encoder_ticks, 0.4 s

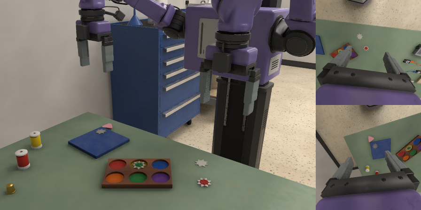R joints 127 30 59 80 89 105 -172, 560 -173 1006, 0 0 -100, 0 100 0, 94. L joints 155 2 5 94 15 -72 26, 526 227 980, 0 0 -100, 0 100 0, 94. Torso joints 657. Camera 1074 488 1211, -71 -59 -38, -64 77 1
3493,2394,2723,2964,3066,3239,86,94,3812,2075,2105,3116,2222,1225,2343,94,657

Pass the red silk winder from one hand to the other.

3479,2388,2727,2943,3077,3242,143,52,3782,2075,2107,3101,2212,1243,2328,50,657
